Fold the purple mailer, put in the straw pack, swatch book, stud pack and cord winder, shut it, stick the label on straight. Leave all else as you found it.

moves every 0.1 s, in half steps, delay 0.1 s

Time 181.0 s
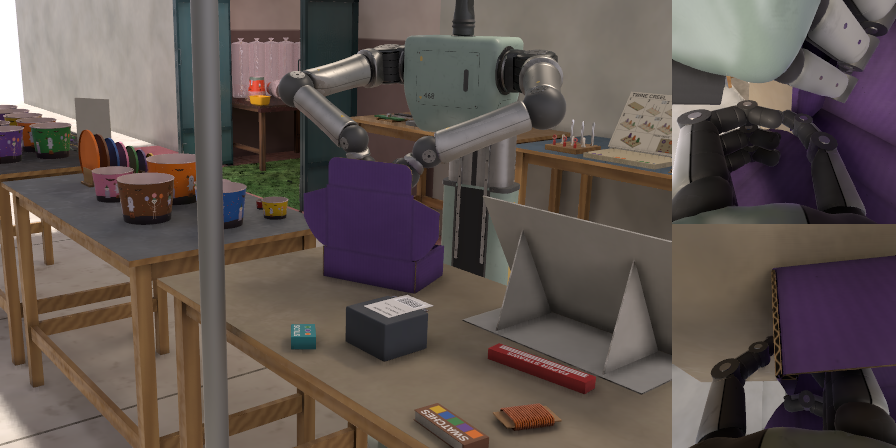C515 R506653735479587455587496451014t500485644i523515645m500516646r477516646e472556815 L499636724430569517558569456000t500504647i523489609m500488608r477489608e620556713

Rt500494501i500504501r500504501 Lt500515505
Ri500501501 Lt500514505
Lt500513504
Lt500513504
Lt500512504
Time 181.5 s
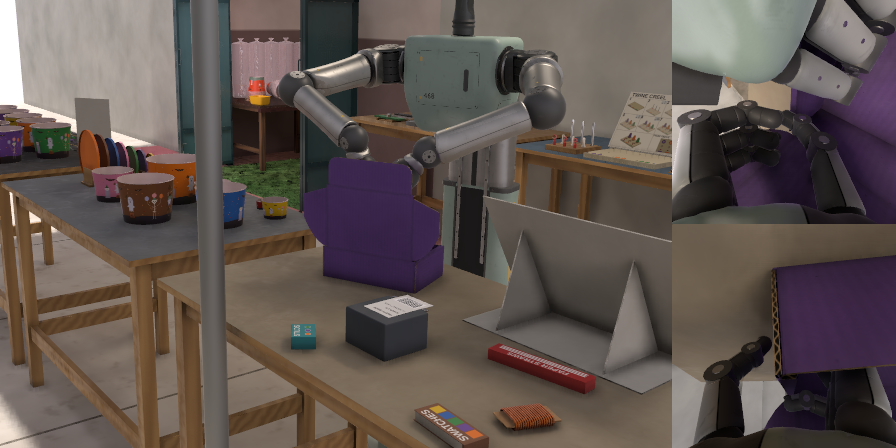C515 R506653735479587455587496451029t500476645i523523646m500523647r477523647e472556815 L499636724430569517558569456000t500503646i523489609m500488608r477489608e620556713

R503498500
R503496500 Lt500512505
R504488501
R505478504 Lt500511505
R509456512e494474501 L506504502
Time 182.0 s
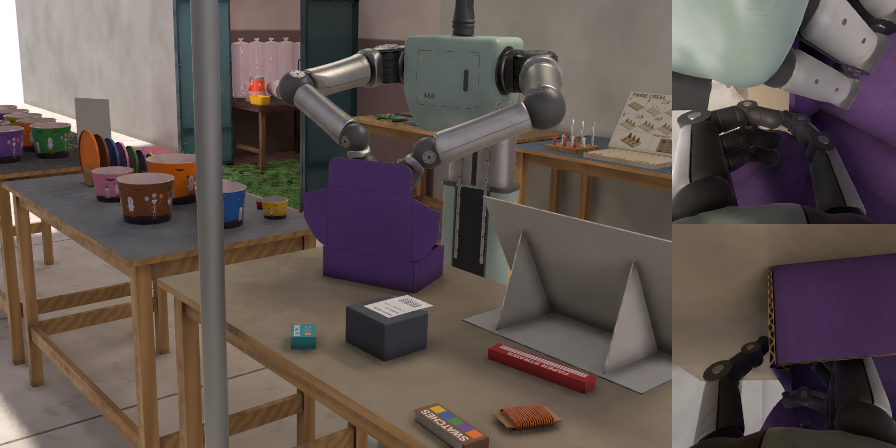C515 R507651735479587455587496451030t500476645i523523647m500523647r477523647e472556815 L499636724430570517558569456000t500501646i523489609m500488608r477489608e620556713

R514434521e490460503 L505494504
R517418533e491452505 L506480505
R516414545e486450512 L508466503
R488430569499502494500 L508454499t500501500
R452454595501502488500 L511446496497500500500t500492496e509466495
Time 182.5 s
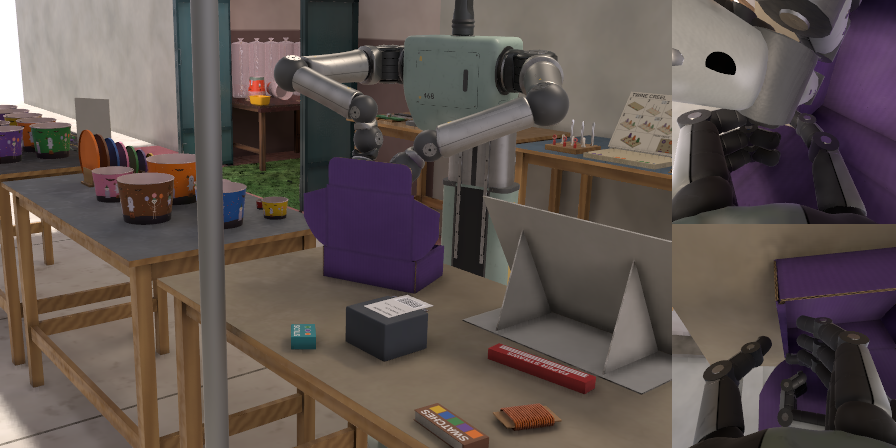C515 R510634742479587454587495451030t500476645i523523647m500523647r477523647e470545817 L500633724431570517559568456004t500511650i523489609m500488608r477489608e622554712

R433472610501500486500 L532430494483500492500t500490495e526440492
R432478612501500486500 L553406493467498487500t500491496e535416494
R439476612501500486500 L569392495463498486500e540408498
R446470613501500486500 L575386497467498487500e543412503
R456464613501500483500 L573388501469498488500e535414510
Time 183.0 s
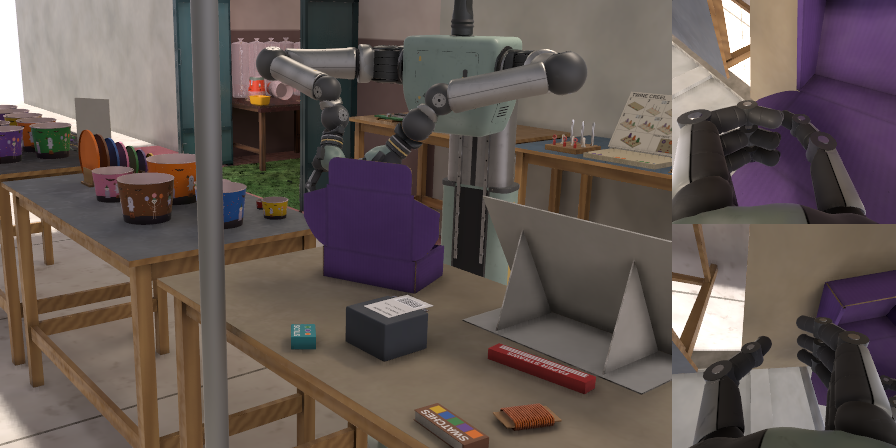C515 R492624772490589455585484451030t500476645i523523647m500523647r477523647e454541855 L513608722436577499564552444000t500501645i523489609m500488608r477489608e630536710

R465458607502500481500 L573388501467498487500e531412516
R482470569501500488500 L569386502465498486500e521410521
R493488525501500496500 L566384503465498486500e514410528
L560384501470498487500e516412532
L556386500476498489500e522422534
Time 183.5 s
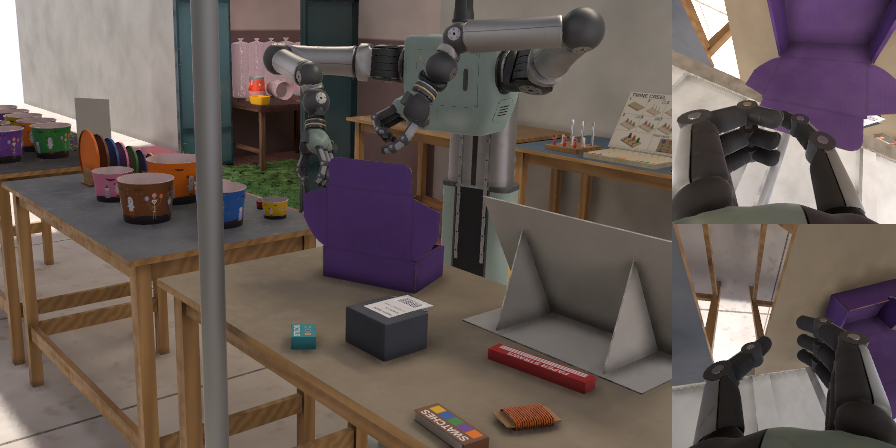C515 R486618790499589455584476451030t500476645i523523647m500523647r477523647e456540888 L532578722445579473570525433000t500500645i523489609m500488608r477489608e640512715

L536426502488498493500
L516468505
hold
hold
hold
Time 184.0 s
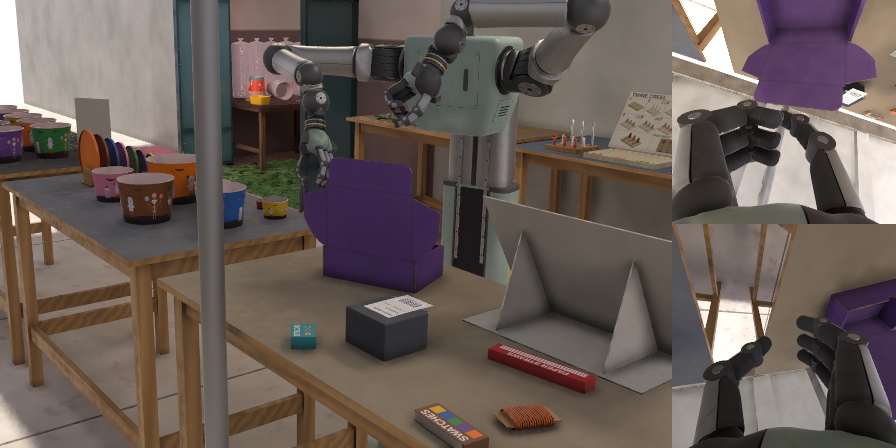C515 R486618790499590455583476450030t500476645i523523647m500523647r477523647e456540888 L538565722449579467571517432000t500500645i523489609m500488608r477489608e643502720

hold
R503498502 L506498502
R502496504
R502498504 L504500501
L503500500
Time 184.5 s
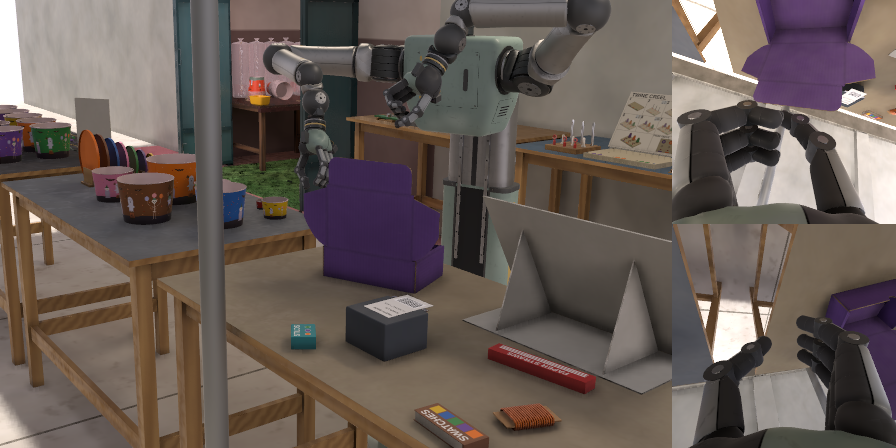C515 R486617790499590456583476450030t500476645i523523647m500523647r477523647e456540888 L538565722449579467571517432000t500500645i523489609m500488608r477489608e643502720

hold
hold
Lt500503501i500499502m500500503r500499503
Lt500519506i500492518m500492519r500492519
Lt500546507i500469536m500470536r500469536
Lt500557503i500447533m500447533r500446533
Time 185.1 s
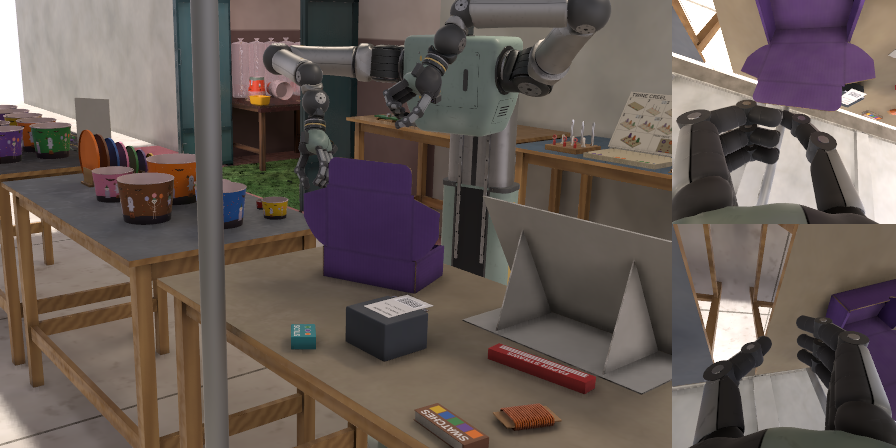C515 R486618790499590456583476450030t500476645i523523647m500523647r477523647e456540888 L538565722449579467571517432000t500504647i523488615m500487615r477488615e643502720

Lt500554496i500451518m500451517r500451518
Lt500540492
Li500487499m500487499r500488499
Li500493499m500493499r500493499
hold
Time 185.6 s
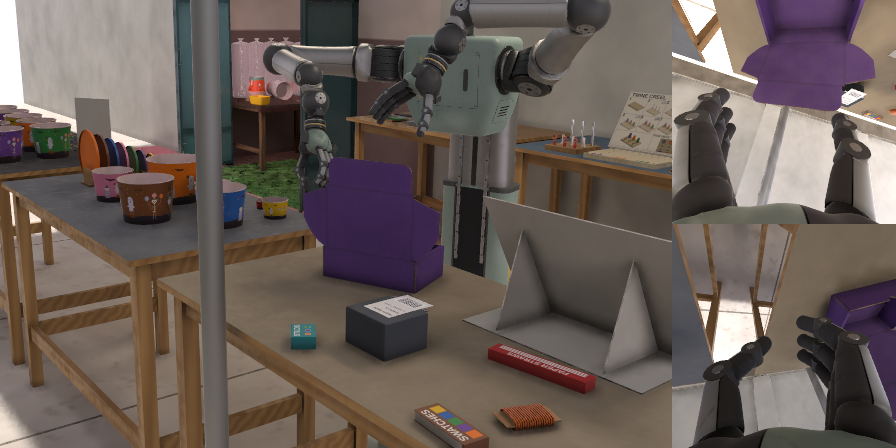C515 R486618790499590456583476450030t500476645i523523647m500523647r477523647e456540888 L538565722449579467571517432123t500571647i523430648m500430647r477431648e643502720

B500501499
B501506495
B503514488
B505522481
L508500493500500500500 B507529476
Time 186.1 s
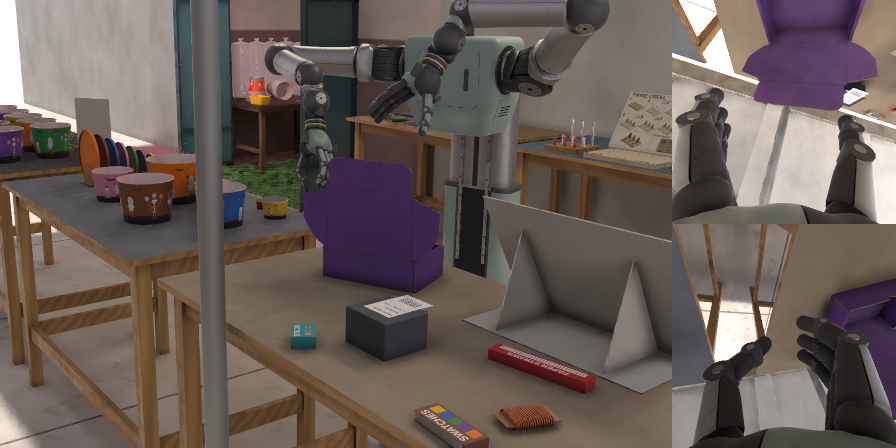C515 R486618791499589455583476449030t500476645i523523647m500523647r477523647e458540889 L537565722448579467570517431126t500575645i523426647m500426647r477426647e643502717

B509536470
B511543464
B513548459
B514554454
R503498500 B515558450
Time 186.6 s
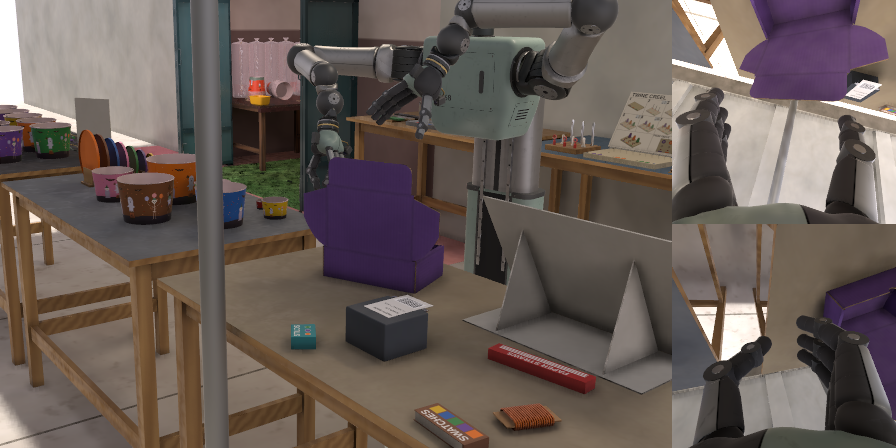C515 R494618787493590456576476439030t500476645i523523647m500523647r477523647e477540888 L536565712445579474561517423126t500576645i523426647m500426647r477426647e640502696

B517562447
B518565444
L503500500 B518567442
B518567441
B519568441
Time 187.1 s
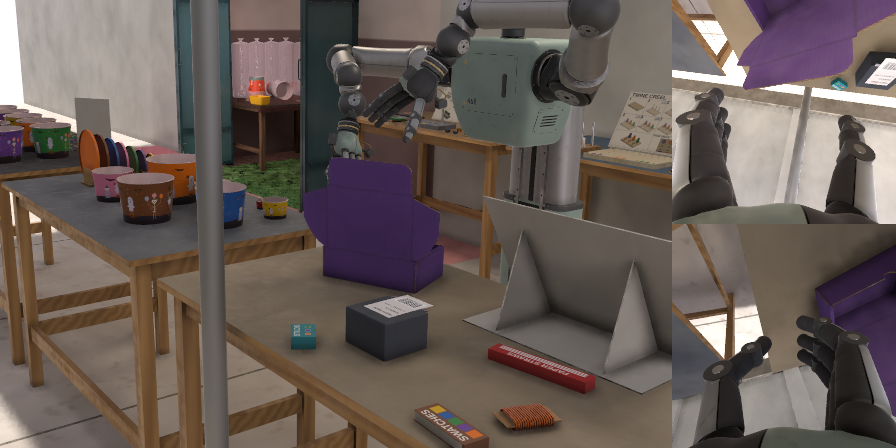C515 R504617781484590458562476425030t500476645i523523647m500523647r477523647e509540883 L530565699441579485544517412126t500576645i523426647m500426647r477426647e628502662

B519569441
B518567443
B518566443
B518563445
B516559449
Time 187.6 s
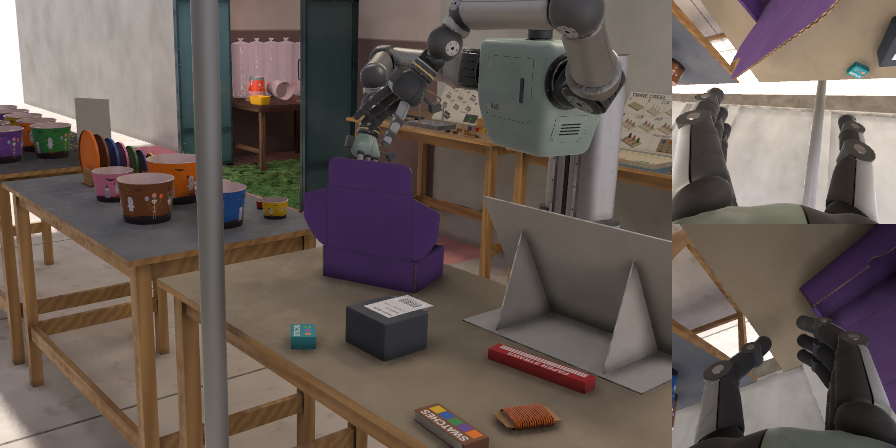C515 R514617772476590463544476414030t500476645i523523647m500523647r477523647e541540871 L522565686439579499524517404126t500576645i523426647m500426647r477426647e609502629

B514555453
B513549458
B512544462
B509537468
B507530474
